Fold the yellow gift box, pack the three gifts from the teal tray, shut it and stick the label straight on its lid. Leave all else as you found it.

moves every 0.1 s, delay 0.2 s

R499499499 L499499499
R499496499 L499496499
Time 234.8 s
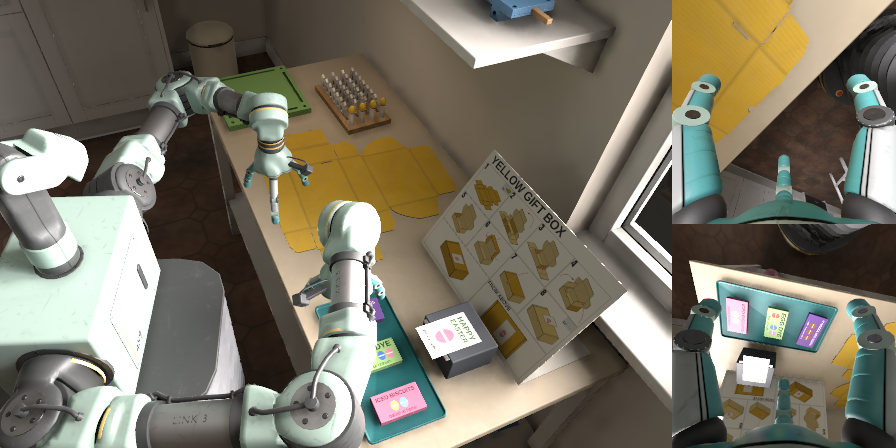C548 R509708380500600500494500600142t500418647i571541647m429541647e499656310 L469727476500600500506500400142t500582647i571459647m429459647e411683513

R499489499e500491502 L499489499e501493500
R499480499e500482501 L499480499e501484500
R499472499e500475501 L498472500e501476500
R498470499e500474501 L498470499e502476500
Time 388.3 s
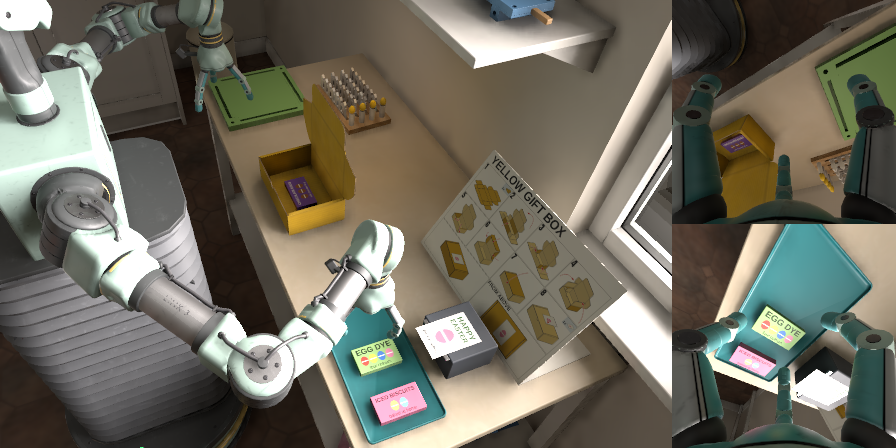C548 R523734388499600501591500542093t500446646i547527647m453527647e476682336 L425713560501600498461502592142t500582647i571459647m429459647e358674575

hold
hold
hold
hold
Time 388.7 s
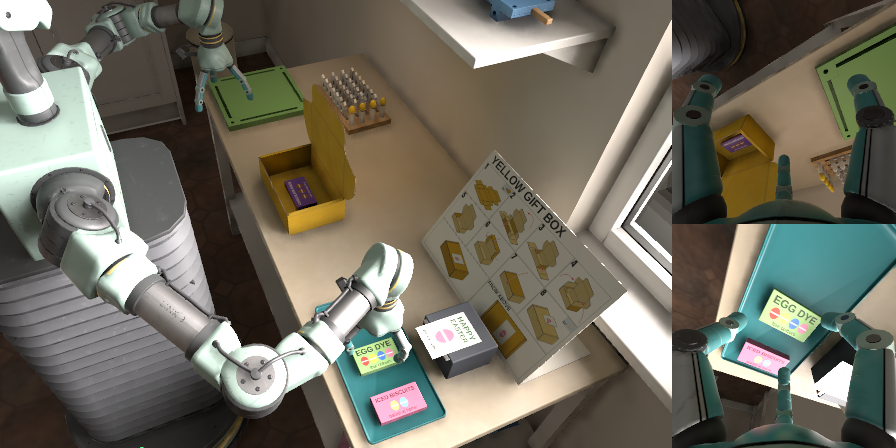C548 R525738383500600500593500536093t500446646i547527647m453527647e474683334 L425713560501600498461502592142t500582647i571459647m429459647e358674575

hold
R499499501
R499499502
hold
hold
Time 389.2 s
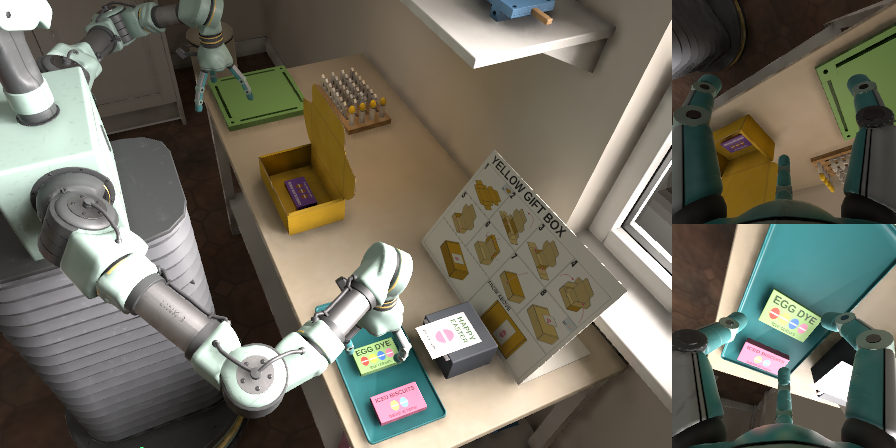C548 R525738383500600500593500536093t500446646i547527647m453527647e474683334 L425713560501600498461502592142t500582647i571459647m429459647e358674575

hold
R499514500t500503500i497498500m503498500
R499529500501501500500t500507500i493496500m507496500
R498536500t500503500i498499500m503498500
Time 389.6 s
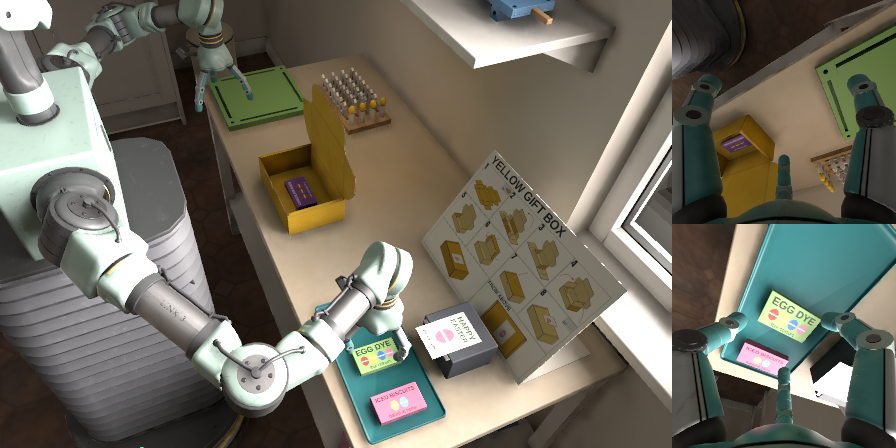C548 R525738383500600500593500536093t500446646i547527647m453527647e474683335 L425713560501600498461502592142t500582647i571459647m429459647e358674575

R499530500t500507500i491495499m509495499
R499524500t500498500i502501500m499501500
R499519500i502501500m498501500
R499514500
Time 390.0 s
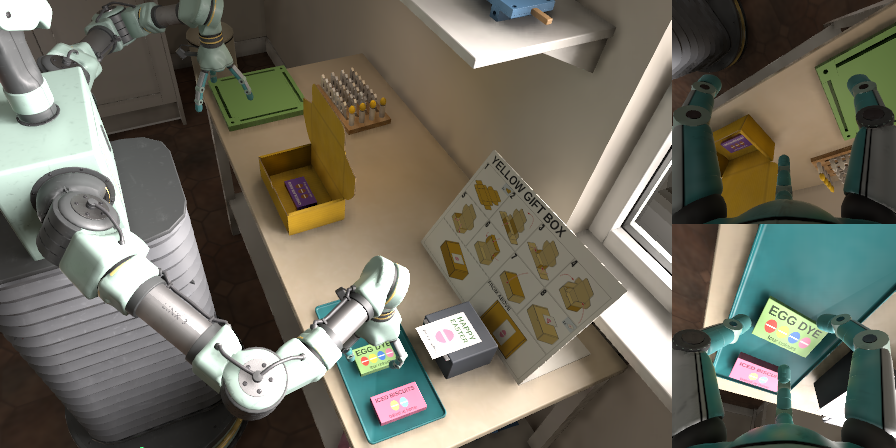C548 R525750384500600500594500535079t500452646i541524646m459524646e473690336 L425713560501600498461502592142t500582647i571459647m429459647e358674575

R499509499
hold
hold
R499499500
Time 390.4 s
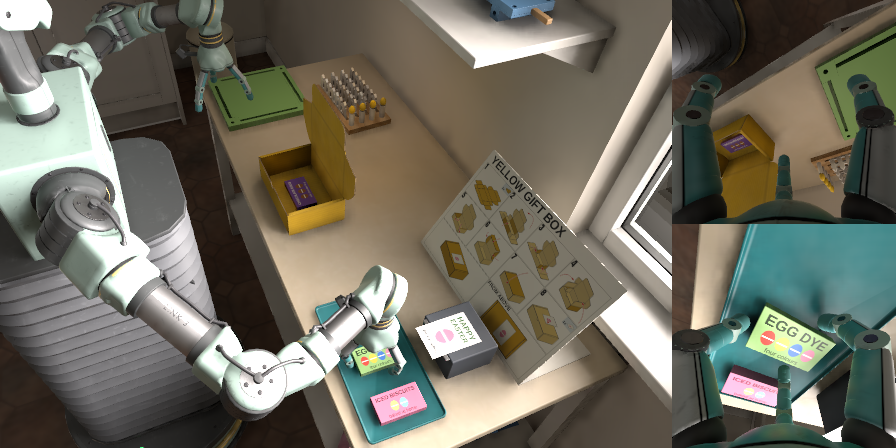C548 R525756384500600500594500535086t500449646i544525647m456525646e472692337 L425713560501600498461502592142t500582647i571459647m429459647e358674575

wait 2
Rt500505500i496497500m504497500
hold
Rt500505500i496497500m504497500
Rt500505500i496498500m504498500
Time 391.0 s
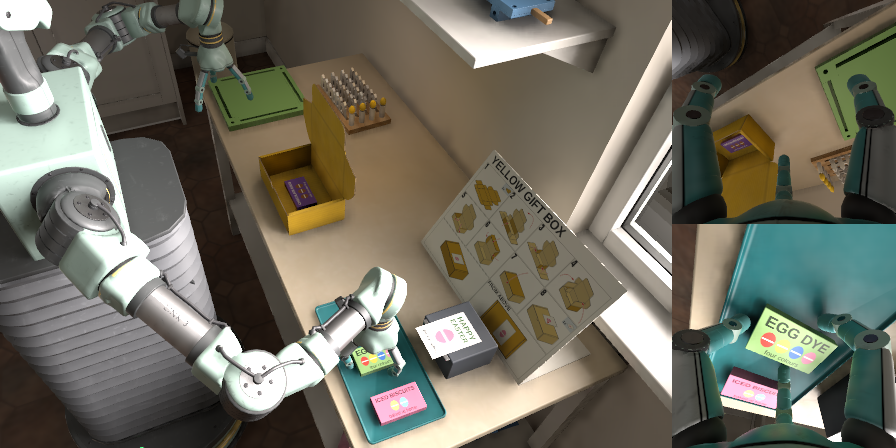C548 R525756384500600500594500535080t500452646i542524647m458524646e472692337 L425713560501600498461502592142t500582647i571459647m429459647e358674575

Rt500505500i495498500m504498500
Rt500505500m504498500
Rt500505500i496498500m504498500
Rt500504500i496497500m504498500
